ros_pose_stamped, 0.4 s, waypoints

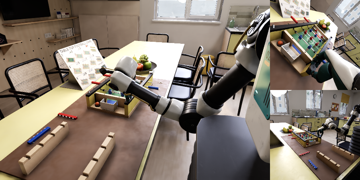R 470 -394 867, 0 0 -100, 18 -98 0, 15, tips 12 31 123, 26 61 125, 6 61 124, -10 43 56, -22 42 50. Base. Camera 206 313 1286, 28 -85 -45, -95 -31 0
pose: {position: {x: 0.4705, y: -0.3943, z: 0.8674}, orientation: {x: 0.996, y: 0.089, z: -0.001, w: 0.002}}
gripper: {position: 0.0148}
thumb: {thumb_x: 0.0117, thumb_y: 0.0310, thumb_z: 0.1235}
index: {index_x: 0.0256, index_y: 0.0611, index_z: 0.1255}
middle: {middle_x: 0.0056, middle_y: 0.0605, middle_z: 0.1242}
ring: {ring_x: -0.0103, ring_y: 0.0428, ring_z: 0.0558}
little: {little_x: -0.0220, little_y: 0.0416, little_z: 0.0505}
base: {forward: 0.0000, left: 0.0000, turn_left: 0.000}

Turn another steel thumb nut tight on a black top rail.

pose: {position: {x: 0.4728, y: -0.3936, z: 0.8680}, orientation: {x: 0.996, y: 0.088, z: 0.000, w: 0.001}}
gripper: {position: 0.0303}
thumb: {thumb_x: 0.0118, thumb_y: 0.0221, thumb_z: 0.1237}
index: {index_x: 0.0253, index_y: 0.0704, index_z: 0.1257}
middle: {middle_x: 0.0049, middle_y: 0.0705, middle_z: 0.1255}
ring: {ring_x: -0.0102, ring_y: 0.0419, ring_z: 0.0580}
little: {little_x: -0.0220, little_y: 0.0406, little_z: 0.0515}
base: {forward: -0.0002, left: 0.0003, turn_left: 0.001}
